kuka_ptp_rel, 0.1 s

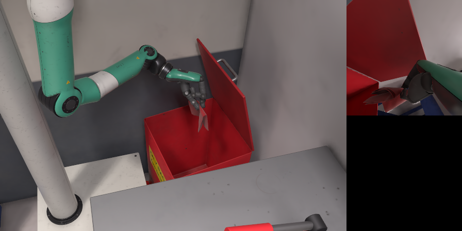R joints -34 -18 104 -65 -73 58, 479 15 794, 21 -54 -82, 89 -24 39, 0, tips 20 48 154, 25 67 156, 9 56 79. Camera 140 -901 1765, 17 66 -73, 97 -25 0

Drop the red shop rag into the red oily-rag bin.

PTP_REL {A1 -2.03, A2 0.13, A3 -4.01, A4 -2.42, A5 1.58, A6 6.02}
GRIP(0.5)
